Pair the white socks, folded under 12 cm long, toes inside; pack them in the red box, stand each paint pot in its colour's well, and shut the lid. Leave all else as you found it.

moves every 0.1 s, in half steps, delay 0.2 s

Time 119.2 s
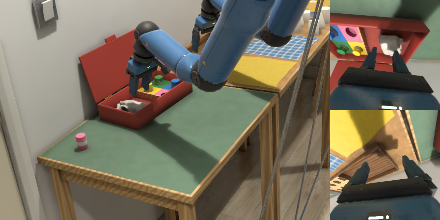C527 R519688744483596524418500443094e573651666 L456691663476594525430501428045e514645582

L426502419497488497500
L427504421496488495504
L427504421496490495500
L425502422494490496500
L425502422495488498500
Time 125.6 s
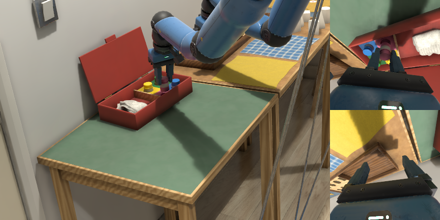C527 R519688744484596524418500443094e573651666 L479694686491597522408500460031e516632600

L500526500
L501530497
L501518497
hold
hold
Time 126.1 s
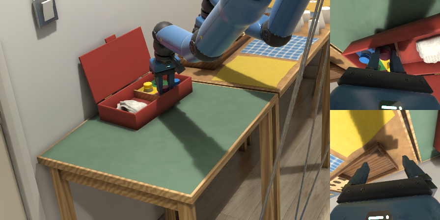C527 R519688744484596524418500443094e573651666 L479702686490597523408500460031e516631600

L501500497500500500510
L501500497500500500507
hold
hold
R497498497 L499494498
R476486485501498502500 L503470497
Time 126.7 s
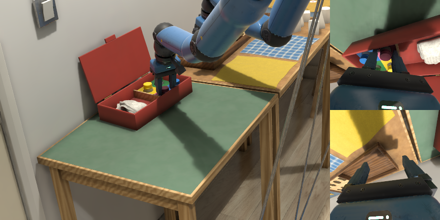C527 R519688744483596524418500443094e573651666 L479703686490597523408500460039e516631600

R451472469503494503495 L505444491500500500506
R432462456503492503500 L504436470500496500500
R421458450503490503491 L501442443500492500515
R415454448504490505500 L494466417500490500500
R415456446504490505490 L489488402501488502524
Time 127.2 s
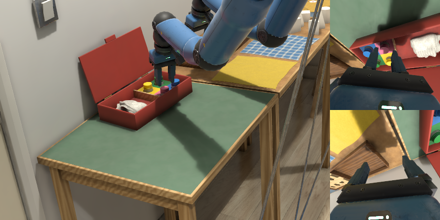C527 R507681737480595525420500439094e570650664 L480691681490597523409500458038e517636596

R413456447504490505500 L488498396501486502500
R414454449504490505496 L488498396500484500509
R415454448502490505500 L487498394500484500500
R417456447502488504497 L487500394501486502510
R415456448503488503500 L488500396501486502500
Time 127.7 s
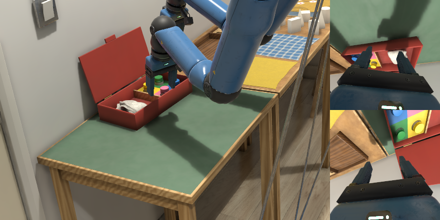C527 R484669722474593527427500432078e558647662 L477687654486596523415500447071e522651576

R415454448504490505497 L488498396501484502508
R415454446504490505500 L486498396501484502500
R415454446504490505496 L488500400500486500505
R415454448504490505500 L489500417500490500500
R421458452504490505500 L493500440500492500500
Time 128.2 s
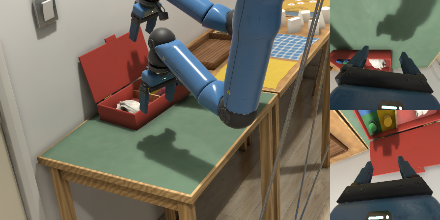C527 R460657708469591527434500425068e544639659 L473687626482596522423500436094e529659556

R434464460502492505500 L497500469
R451474469502494504500 L500500491498498501500
R473484484501496502500 L500500500
hold
hold
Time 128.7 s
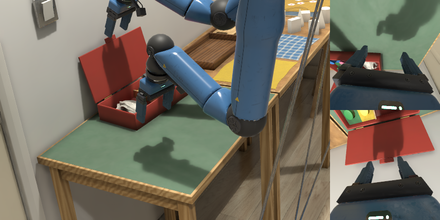C527 R442647697464589528439500420068e532629655 L472687615480596521426500432094e533661548

hold
hold
R492520506500500500496
R484538514500500500492
R482540514
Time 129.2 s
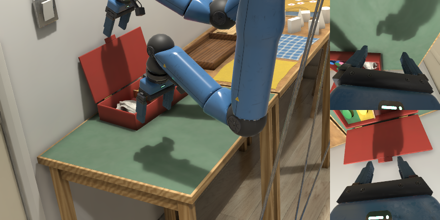C527 R441648697463589528440500420068e531628655 L472687615480596521426500432094e533661548

R487532510
R494518505
hold
hold
R500498500500500500486
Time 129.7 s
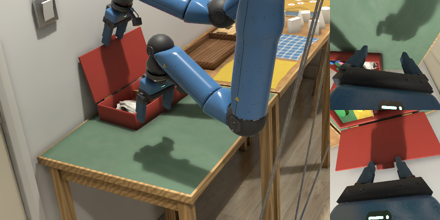C527 R438656700463589527440500420060e531627656 L472687615480596521426500432094e533661548

R500500500
hold
hold
R500500500500500500495
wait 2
R523496483502500504500
R546492466505500506500
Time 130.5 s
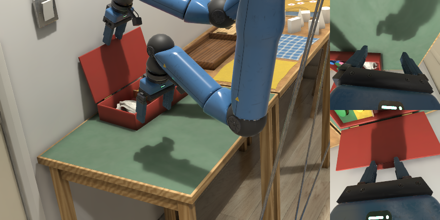C527 R438656700463589528440500420050e531627656 L472687615480596521426500432094e533661548

R567496450506500508500 L502498499
R579504442506500508500
R580518440506500508500
R579528442506500508500
R576542444506500508500
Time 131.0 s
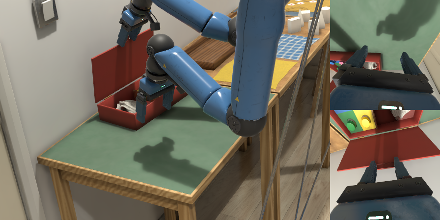C527 R453655688456584533440500420050e544642648 L472687615480596521426500432094e533661548

R569552449507500510500
R565562453507500510500
R560572458507500510500
R552580464507502510500
R543584470507502510500
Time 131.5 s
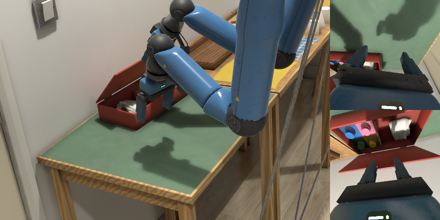C527 R472668674449577538440500420050e570657637 L472687615480596521426500432094e533661548

R532580479506500508500
R524570485506500508500
R516560491503500507500
R510554493502500505500
R506548495504500505500
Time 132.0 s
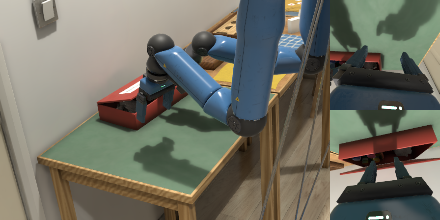C527 R481689667443570543439500420050e592661631 L472687615480596521426500432094e533661548

R505542498502500505500
R504524498
R504508498500500500500
R502500499
hold
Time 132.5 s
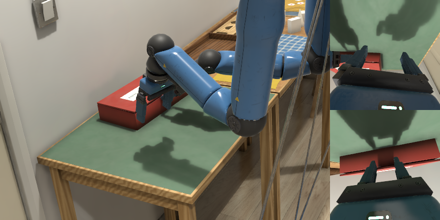C527 R482699666440566545440500420050e597662630 L472687615480596521426500432094e533661548

R502498499500500500512
hold
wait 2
R504496498
R515476489
R528454479500500500521
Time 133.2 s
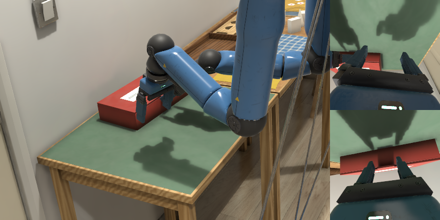C527 R483699666440566545440500420062e597662630 L472687615480596521426500432094e533661548

R539434469
R544426467500500500518
R538434472
R528450479
R515474489
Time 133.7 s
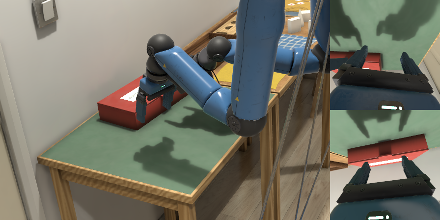C527 R491685660440566545440500420094e605661630 L472687615480596521426500432094e533661548

hold
hold
hold
hold
hold
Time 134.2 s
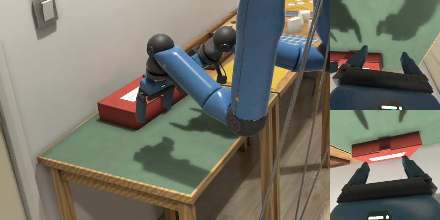C527 R495679657440566545440500420094e607661630 L472687615480596521426500432094e533661548

hold
hold
hold
hold
hold
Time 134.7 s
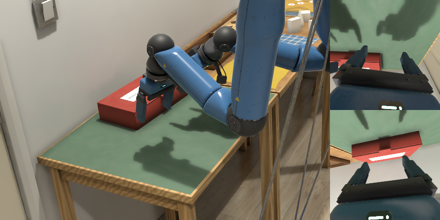C527 R495679657440566545440500420094e607661630 L472687615480596521426500432094e533661548

hold
hold
hold
hold
hold
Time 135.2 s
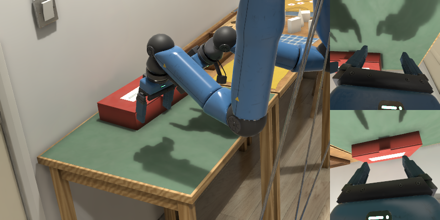C527 R495679657440566545440500420094e607661630 L472687615480596521426500432094e533661548

done
